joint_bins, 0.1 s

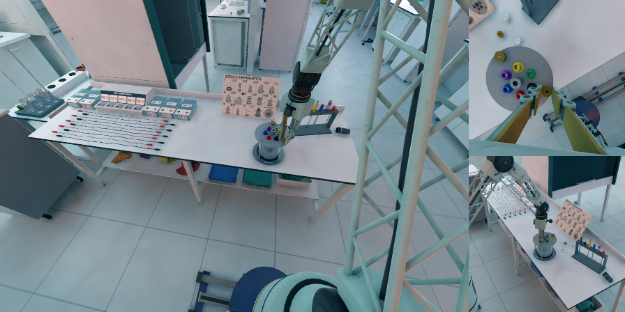R joints -6 39 111 1 30 44, 748 72 221, 0 1 -100, -63 -78 -1, 29. Torso joints 241. Base. Camera 55 224 865, 62 11 -78, 18 -98 0

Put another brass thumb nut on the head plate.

128 128 128 126 127 130 16 128 128 128 128
